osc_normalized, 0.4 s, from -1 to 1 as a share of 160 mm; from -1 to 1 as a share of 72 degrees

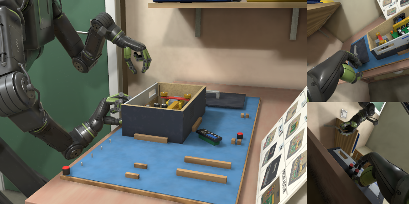R 387 -193 56, 100 -1 5, -4 50 86, 25, tips 16 27 124, 24 66 125, 7 66 125, -10 39 63, -22 40 58. L 420 40 136, 17 -3 -98, -97 17 -18, 18, tips 15 -31 124, 24 -63 126, 6 -63 125, -10 -40 66, -22 -39 59. Base. Camera 384 -1222 390, 7 95 -29, 100 -7 -1

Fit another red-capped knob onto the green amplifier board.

[-0.122, 0.054, 0.066, 0.011, 0.005, -0.004, 0.41, -0.001, 0.018, -0.001, 0.000, 0.011, 0.000, 0.000, 0.013, 0.001, 0.001, 0.008, 0.012, 0.002, -0.001, 0.008, 0.002, -0.001, -0.001, 0.000, 0.000, 0.000, 0.63, 0.000, 0.000, 0.000, 0.000, 0.000, 0.000, 0.000, 0.000, 0.000, 0.000, 0.000, 0.000, 0.000, 0.000, 0.000, 0.000, 0.000, 0.000]
